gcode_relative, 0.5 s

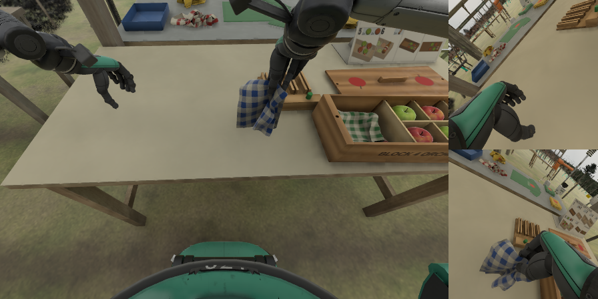R 481 -111 197, 1 9 -100, 96 -30 -2, 0, tips 14 36 125, 21 50 125, 3 49 127, -13 47 122, -28 90 109. L 532 288 129, 0 0 -100, -95 31 0, 56, tips 15 -11 124, 21 -82 125, 4 -82 125, -13 -83 122, -28 -85 109. Base. Head 0 49. Camera 135 0 452, 55 0 -83, 0 -100 0

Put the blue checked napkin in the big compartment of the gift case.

T1 G91 G1 X-6.7 Y-48.0 Z-2.0 A3.7 B3.2 C-17.1 S0.0
T2 G91 G1 X0.0 Y0.0 Z0.0 A0.0 B0.0 C0.0 S56.4
